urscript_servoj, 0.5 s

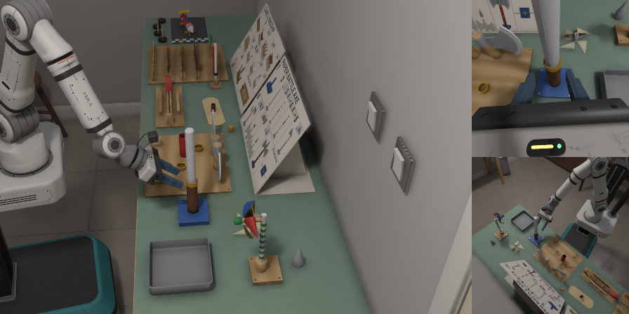R joints 49 20 130 -77 -35 -140, 490 -299 140, 77 -3 -64, -4 -100 -1, 49. Torso joints 397. Base. Camera 309 -1521 1167, 22 76 -61, 96 -27 1
servoj([0.8474, 0.3451, 2.2658, -1.3402, -0.6098, -2.4359])
rq_move(142)
set_torso([0.397])
set_base([0.000, 0.000, 0.0000])

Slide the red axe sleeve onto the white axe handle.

servoj([0.7532, 0.2070, 2.4739, -1.3101, -0.6237, -2.5483])
